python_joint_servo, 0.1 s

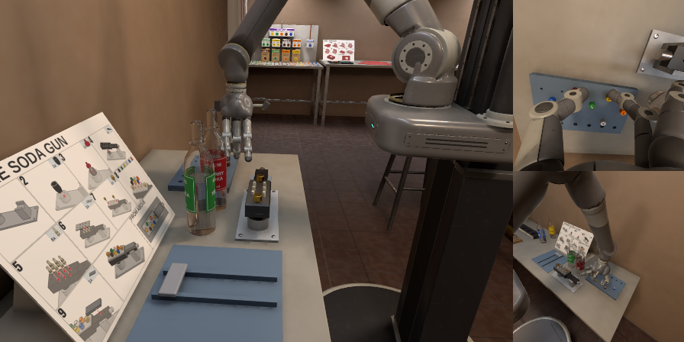R joints 34 38 22 113 -29 40 -115, 531 -118 95, -2 6 -100, -25 97 6, 33, tips 0 -29 176, 30 122 159, 0 27 178, -30 125 157. Torso joints 761. Base. Camera 298 879 451, 15 -91 -39, -98 -17 2
arm.servo_j([0.587, 0.658, 0.377, 1.978, -0.502, 0.694, -2.012])
arm.gripper.move(0.033)
arm.move_thumb(0.000, -0.029, 0.176)
arm.move_index(0.030, 0.122, 0.159)
arm.move_middle(0.000, 0.027, 0.178)
arm.move_ring(-0.030, 0.125, 0.157)
torso.move(0.761)
base.move(0.000, 0.000, 0.000)

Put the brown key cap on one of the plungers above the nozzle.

arm.servo_j([0.589, 0.729, 0.340, 1.877, -0.489, 0.716, -1.972])
arm.move_index(0.030, 0.126, 0.156)
